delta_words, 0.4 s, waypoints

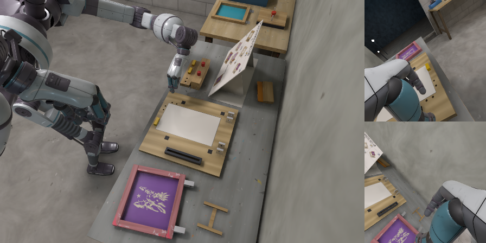R -230 479 338, 0 100 0, 100 0 0, 26, tips 22 26 153, 22 90 155, 9 54 93. L -38 902 851, -1 100 -7, 31 7 95, 30, tips 22 -23 153, 22 -92 155, 9 -54 93. Base. Camera 997, 0 82 57, 100 0 0

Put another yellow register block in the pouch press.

R right 0 tipaway 0 open 1t500500501i500500500m500500500 L right 66 up 4 away 136 tipaway 1 close 1t501501501i500500500m500500500 B500500500
